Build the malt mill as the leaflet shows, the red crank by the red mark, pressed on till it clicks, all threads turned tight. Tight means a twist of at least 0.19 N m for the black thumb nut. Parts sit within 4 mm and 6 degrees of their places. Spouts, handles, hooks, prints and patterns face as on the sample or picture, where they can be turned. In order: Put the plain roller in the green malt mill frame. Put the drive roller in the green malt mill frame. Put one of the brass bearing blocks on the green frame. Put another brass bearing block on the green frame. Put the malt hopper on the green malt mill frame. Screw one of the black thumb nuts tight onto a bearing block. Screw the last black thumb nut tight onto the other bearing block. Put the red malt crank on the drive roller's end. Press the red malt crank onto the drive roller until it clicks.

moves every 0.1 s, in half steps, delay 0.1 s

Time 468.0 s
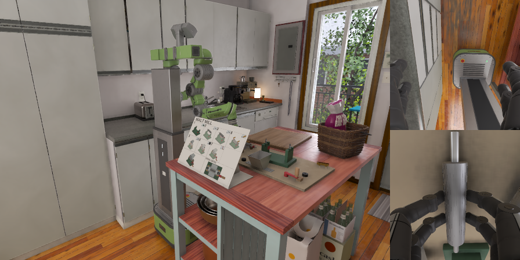C516 R566630604517597483570500571022t518482646i518520647m482520646r482481646e509582674 L512607798500600500564500423126t518574647i518426647m482426647r482574647e457564748

R498498501500500500500t500535480
R498496501t500534480r500545470
R500484500
R500466500
R501438498
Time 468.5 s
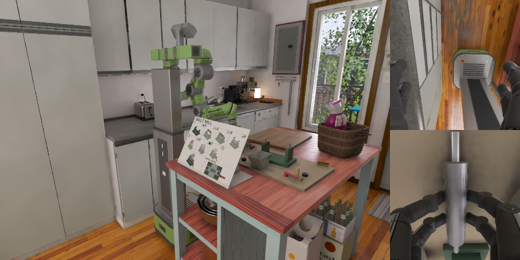C516 R567628604517597483570500571022t519482646i518521647m482520646r482482646e509582674 L512607798500600500564500423126t518574647i518426647m482426647r482574647e457564748

R501416496
R509408490501500502500
R517416482503500503500
R531428469505500503500
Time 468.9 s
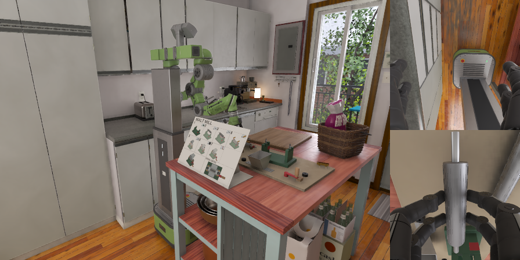C516 R568611603516597484570500571022t519482646i518521647m482520646r482482646e514577668 L512607798500600500564500423126t518574647i518426647m482426647r482574647e457564748

R544444458505500505500
R557458447507500506500
R568472437508500508500
R577484427508500508500
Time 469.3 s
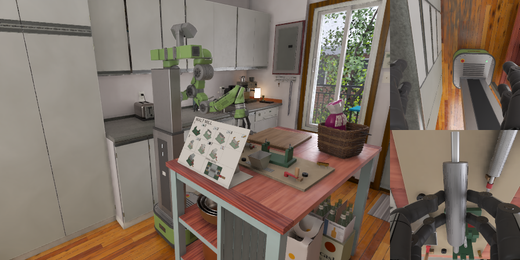C516 R578601593512599488570500571022t519482646i518521647m482520646r482482646e527569652 L512607798500600500564500423126t518574647i518426647m482426647r482574647e457564748

R585492421508500508500
R587496419508500508500
R585496421508500508500
R576496429507500506500
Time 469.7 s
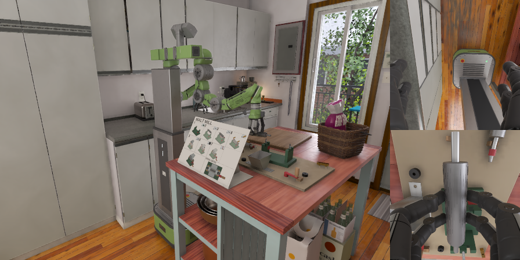C516 R596601577504600496570500571022t519482646i518521647m482520646r482482646e546560632 L513607797500600500564500423126t518574647i518426647m482426647r482574647e457564748

R563494440505500505500
R544494458503500503500
R525494475
R509496490
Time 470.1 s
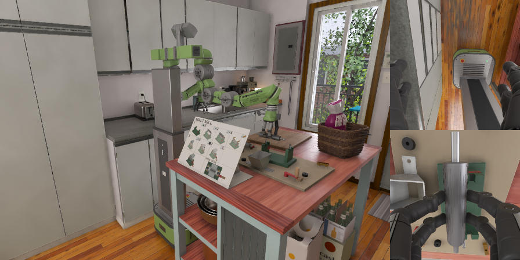C516 R608600566499600500570500571022t519482646i518521647m482520646r482482646e556552622 L513607797500600500564500423126t518574647i518426647m482426647r482574647e457564748

hold
hold
R498498501500500500500
R498498499
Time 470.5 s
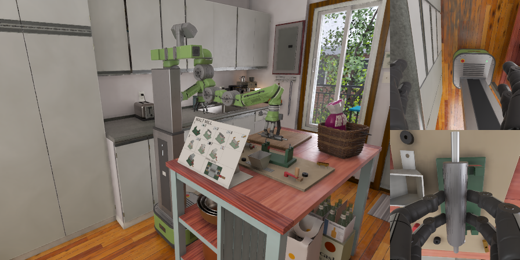C516 R609600565500600500570500571022t519482646i518521647m482520646r482482646e557552621 L512607798500600500564500423126t518574647i518426647m482426647r482574647e457564748

hold
hold
hold
hold
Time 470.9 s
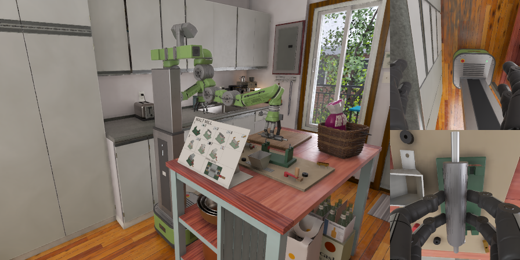C516 R609600565499600500570500571022t519482646i518521647m482520646r482482646e558551621 L513607797500600500564500423126t518574647i518426647m482426647r482574647e457564748

R495494503
hold
R496496501
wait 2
R503500495
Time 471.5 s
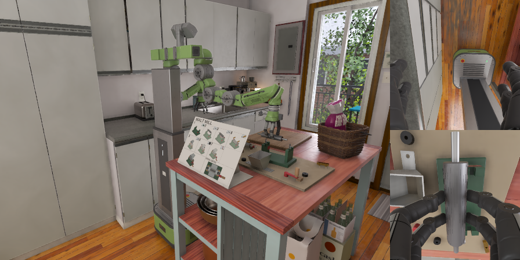C516 R609600565499600500570500571022t519482646i518521647m482520646r482482645e557552621 L513607798500600500564500423126t518574647i518426647m482426647r482574647e457564748

R509504488t500534481i500450465m500452466r500544471
R517510482
R520514478499498498500
R517516482
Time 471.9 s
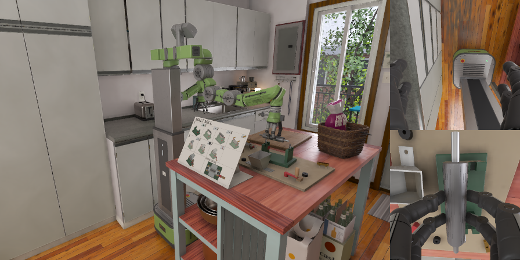C516 R612603562499600500570500571022t519482646i518521647m482520646r482482646e560550617 L512607798500600500564500423126t518574647i518426647m482426647r482574647e457564748

R509518488
R501518496
R496520501
R496520501
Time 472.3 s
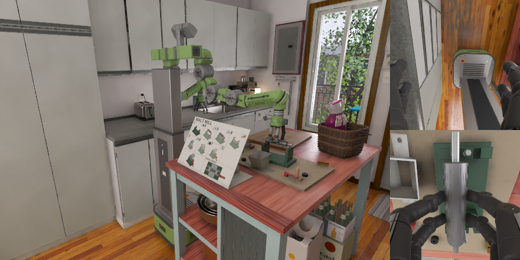C516 R614607560500600500570500572022t519482646i518521647m482520646r482482646e562550616 L513607797500600500564500423126t518574647i518426647m482426647r482574647e457564748

R496520501
R498520499
R498520501
R498516501
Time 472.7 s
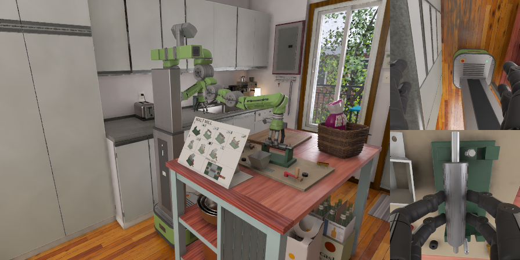C516 R614612560500600500570500572022t519482646i518521647m482520646r482482646e561552616 L512607798500600500564500423126t518574647i518426647m482426647r482574647e457564748

R498512501
R498508501
R496504501
hold
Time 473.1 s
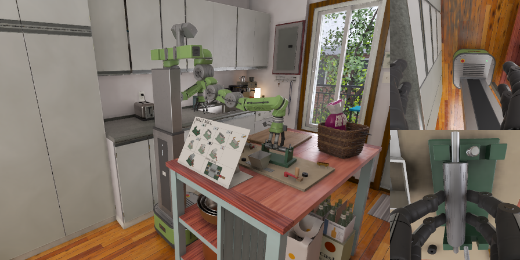C516 R614616560500600500570500572022t519482646i518520647m482520646r482482646e561554617 L513607797500600500564500423126t518574647i518426647m482426647r482574647e457564748

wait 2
R498498501t500518493i500470487m500472487r500525489
Rt500499500i500499500m500499500r500501500
Ri500501500m500501500r500499500
R496494501t500499500i500501500m500501500r500499500
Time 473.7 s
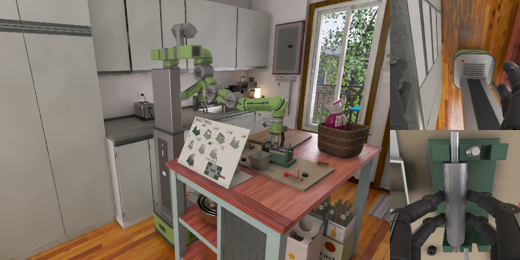C516 R614616560500600500570500572026t519480647i518522647m482522647r482479646e561554617 L513607798500600500564500423126t518574647i518426647m482426647r482574647e457564748

R496488501t500499500i500501500m500501500r500499500
R498476501t500498499i500502499m500501499r500499499
R498454501t500491499i500508499m500508499r500492500
R495438503500496500500t500491500m500508500r500491500
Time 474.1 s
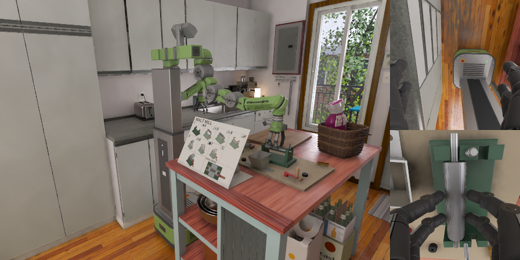C516 R614611560501600500570500572033t519476646i518525647m482524646r482477646e561553617 L513607797500600500564500423126t518574647i518426647m482426647r482574647e457564748

R492436508501490498500
R490446516501482498500
R486458523501470496500
R481468532502458494500t500499500
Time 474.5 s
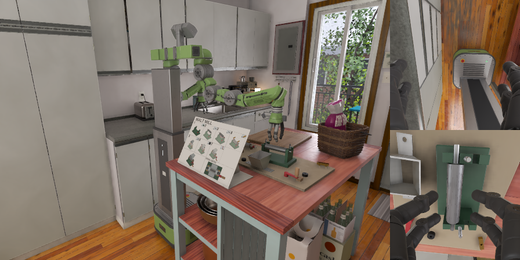C516 R613600563503600500560499580045t519470646i518531646m482530647r482470646e559550619 L512607798500600500564500423126t518574647i518426647m482426647r482574647e457564748

R475482539503448495500
R472492544502442494500
R471498548502438492500
R470500550502434492500
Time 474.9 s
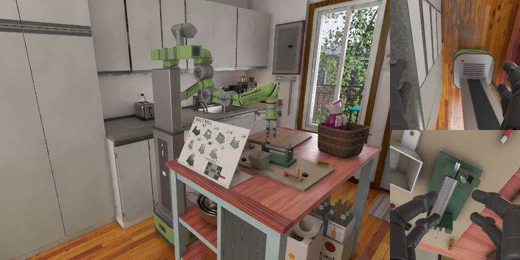C516 R608598572508600502522496597046t519469646i518531646m482530647r482470646e552554625 L512607798500600500564500423126t518574647i518426647m482426647r482574647e457564748

R471498548502434492500
R471500548502436492500
R473500549501436490500
R473500549499436489500
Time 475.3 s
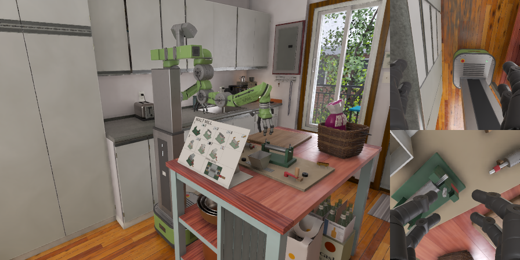C516 R603598582512599507475496597046t519469646i518531646m482530647r482470646e545556633 L512607798500600500564500423126t518574647i518426647m482426647r482574647e457564748

R471498548497436489500
R471498548497436487500
R473498549495436486500
R473500549495436486500
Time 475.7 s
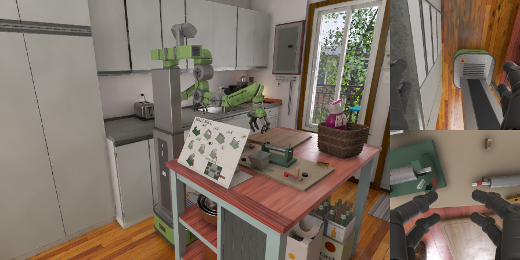C516 R598598591516598510439502579046t519469646i518531646m482530647r482470646e539557639 L512607798500600500564500423126t518574647i518426647m482426647r482574647e457564748

R471500548495436486500e469512533
R471500548495436486500
R473500549493436486500
R473498549494438484500
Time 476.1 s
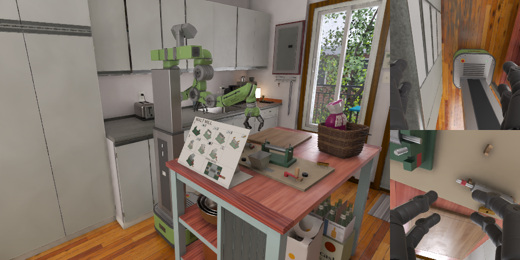C516 R592598603521597515408515537046t519469646i518531646m482530647r482470646e530559649 L512607798500600500564500423126t518574647i518426647m482426647r482574647e457565748

R470500550492438483500
R470500550490438483500
R473500549488438482500
R473498547489438481500
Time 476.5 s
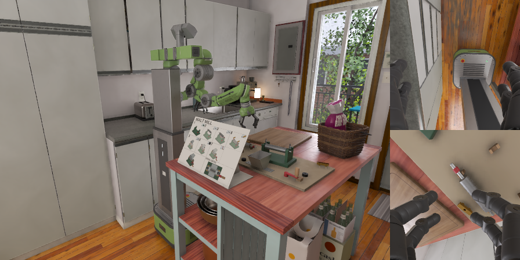C516 R587598613526595518404528492046t519469646i518531646m482530647r482470646e522560658 L512607798500600500564500423126t518574647i518426647m482426647r482574647e457565748

R473502547490440481500
R474506545492444483500
R478514538493452486500
R482522528495462488500
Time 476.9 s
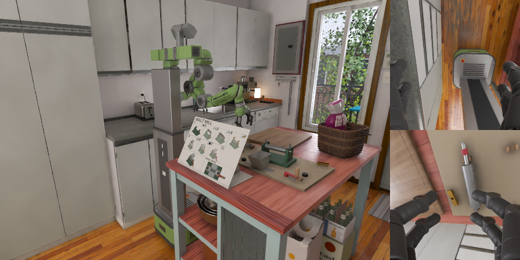C516 R582598622530593522417536457046t519469646i518531646m482530647r482470646e517562664 L512607798500600500564500423126t518574647i518426647m482426647r482574647e457565748

R489534520496474493500
R493544511497486495500
R497548503499494498500
R498542499500498500500
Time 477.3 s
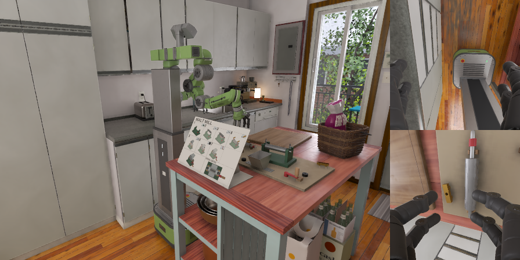C516 R580607626531592524428539443046t519469646i518531646m482530647r482470646e513565669 L512607798500600500564500423126t518574647i518426647m482426647r482574647e457565748

R498530499
R498520499
hold
hold
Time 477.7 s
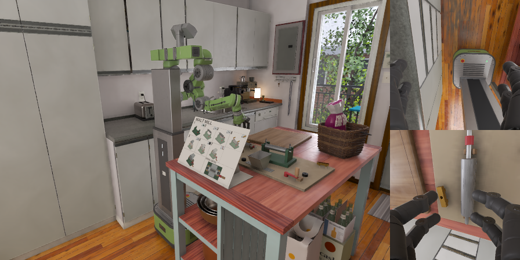C516 R580612626530592525428539443046t519469646i518531646m482530647r482470646e513567669 L512607798500600500564500423126t518574647i518426647m482426647r482574647e457565748

R498498499
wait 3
R501500498
hold
R501500498
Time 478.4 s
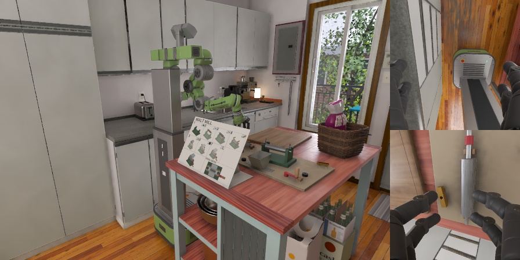C516 R580612625530592524428539443046t519469646i518531646m482530647r482470646e513567669 L512607798500600500564500423126t518574647i518426647m482426647r482574647e457565748

hold
hold
hold
R498512499
R498526499
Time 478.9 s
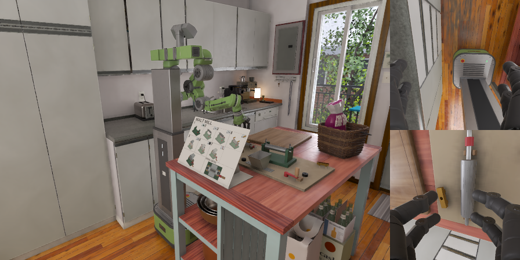C516 R581612625530592524428539443046t519469646i518531646m482530647r482470646e513567668 L512607798500600500564500423126t518574647i518426647m482426647r482574647e457565748

R496544501
R496552501
R498552499
R498544499
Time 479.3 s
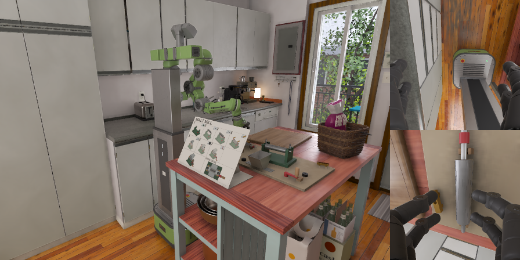C516 R580622625530592524428539443046t519469646i518531646m482530647r482470646e513571669 L512607798500600500564500423126t518574647i518426647m482426647r482574647e457565748

R498534499
R498526499
R498518499
R498510499e497516503 Le500498500
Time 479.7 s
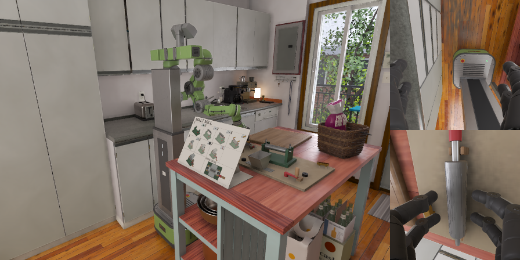C516 R580629625530592525428539443046t519469646i518531646m482530647r482470646e512573669 L512607798500600500564500423126t518574647i518426647m482426647r482574647e457565748

hold
hold
hold
hold
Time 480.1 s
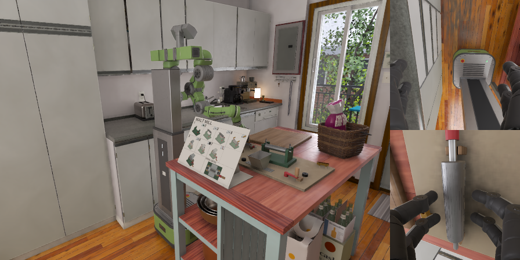C516 R580630625530592524428539443046t519469646i518531646m482530647r482470646e512575670 L512607798500600500564500423126t518574647i518426647m482426647r482574647e457564748

Rt500502500i500497500m500497500r500502500
R500498500499500498500t500504500i500495500m500495500r500504500
Rt500504500m500495500
Rt500504500i500495500m500495500r500504500
Rt500504500i500495500m500495500r500504500
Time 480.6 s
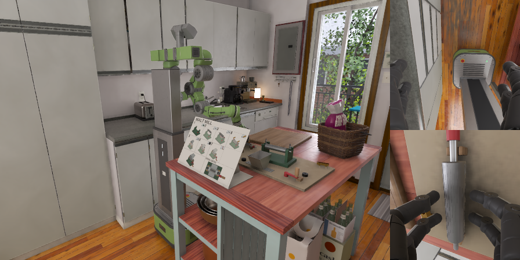C516 R580630625531592524428539443039t519472646i518527646m482527647r482473646e512575670 L512607798500600500564500423126t518574647i518426647m482426647r482574647e457564748

Rt500504500i500495500m500495500r500504500
Rt500504500i500495500m500495500r500504500
Rt500504500i500495500m500495500r500504500
Rt500504500i500495500m500499500r500504500
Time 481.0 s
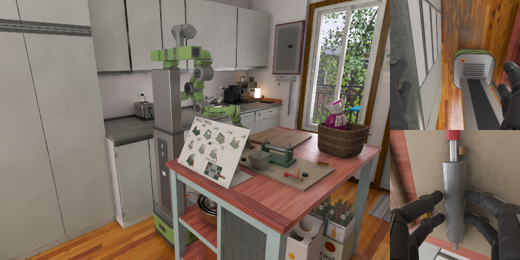C516 R580630625531592524428539443027t519478646i518521647m482521647r482478646e512575670 L512607798500600500564500423126t518574647i518426647m482426647r482574647e457564748

Rt500501501i500501500r500504501
Rt500506498i500490496m500489496r500509497
Rt500520491i500470486m500469485r500528487
Rt500532482i500455472m500455471r500542473
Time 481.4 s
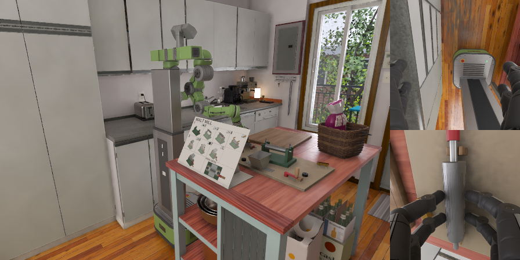C516 R580630625531592524428539443023t519480646i518520646m482520646r482480646e512575670 L512607798500600500564500423126t518574647i518426647m482426647r482574647e457564748

Rt500533480i500453468m500452467r500545469
R500488500t500532481m500453468r500544470
R498470499i500454469r500544471
R501444498500502500500t500531482
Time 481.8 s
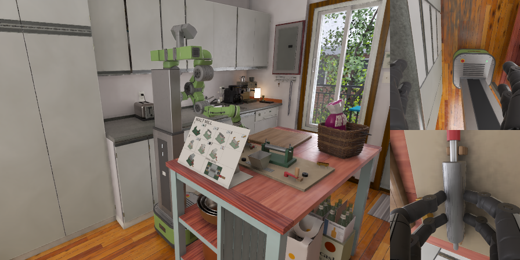C516 R580629626531592524428539443020t519482645i518518646m482518646r482482645e512574670 L512607798500600500564500423126t518574647i518426647m482426647r482574647e457564748

R499422498501504502500
R502416494501508502500
R505424489501516504500
R508438484502526509500
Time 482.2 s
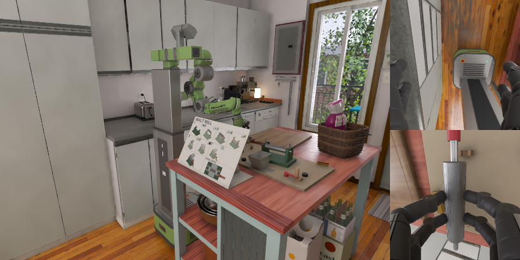C516 R581616625531592523426538445020t519482645i518518646m482518646r482482645e513571669 L512607798500600500564500423126t518574647i518426647m482426647r482574647e457564748

R514450479503534513500
R518466472502544515500
R521478466504550517500
R524486463503558519500
